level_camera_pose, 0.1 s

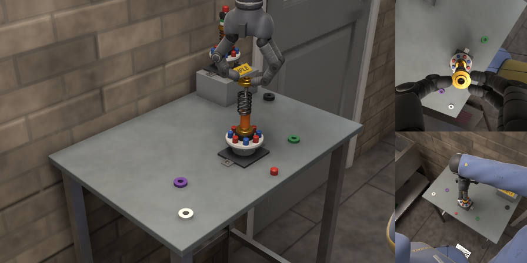R 109 483 1077, 1 100 1, 93 -1 -37, 32, tips 0 -29 159, 15 26 160, -15 25 160. Camera 686, 0 50 87, 100 1 0
R527621519501600501593499463032t500500500i500500500m500500500

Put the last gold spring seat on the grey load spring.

R527624519501600501593500463017t500505498i500495498m500497499
